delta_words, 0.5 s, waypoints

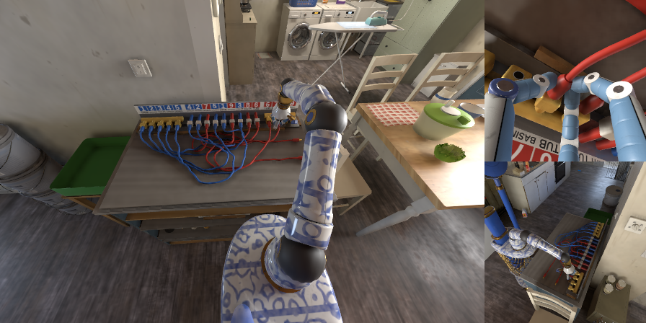R 195 591 707, 1 97 24, -99 4 -11, 11, tips 0 -18 145, 10 9 142, 0 9 140. Base. Head -4 53. Camera 650, 0 80 60, 100 0 0

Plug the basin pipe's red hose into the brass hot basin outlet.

R right 1 near 1 tipaway 0 close 1t500499500i500500501m499500500 B501500501
